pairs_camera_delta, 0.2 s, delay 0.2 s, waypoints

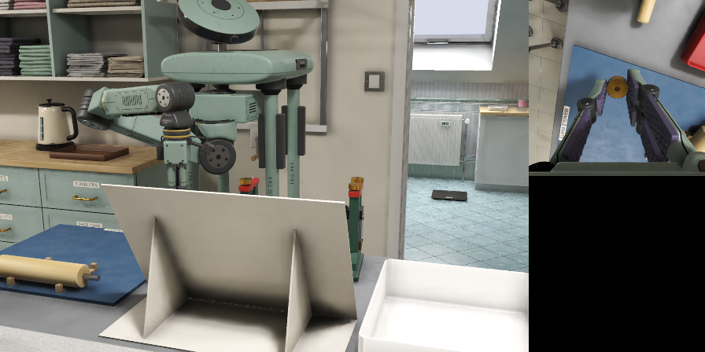R -203 57 1416, 1 98 22, 0 22 -98, 25. Base. Camera 1358, -1 -98 -22

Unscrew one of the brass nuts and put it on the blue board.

position x=-27 y=+67 z=+20 rotation rx=+0.4 ry=+40.9 rz=+9.1 grip=-2 | base forward=+0 left=+0 turn_left=+0.0
